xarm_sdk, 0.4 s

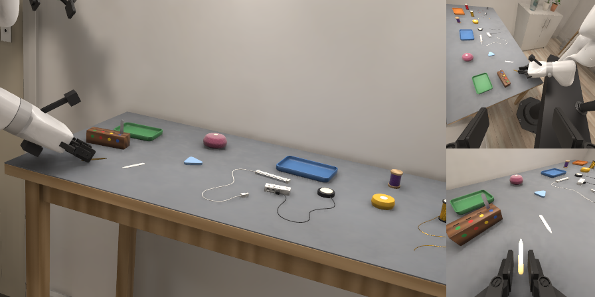R 375 -54 26, 85 8 -53, 10 -99 0, 22. L 353 240 297, 11 -77 -63, -93 -30 21, 89. Camera 134 -1385 522, 38 86 -33, 92 -37 10
right.set_servo_cartesian([375.4, -53.7, 26.0, 180.0, -58.3, 5.8])
right.set_gripper_position(209)
left.set_servo_cartesian([353.3, 240.4, 297.4, 161.6, -48.2, -58.0])
left.set_gripper_position(850)

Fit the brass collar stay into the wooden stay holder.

right.set_servo_cartesian([376.1, -54.2, 23.1, 179.3, -57.9, 6.3])
right.set_gripper_position(77)
left.set_servo_cartesian([353.5, 240.3, 297.4, 161.6, -48.2, -58.0])
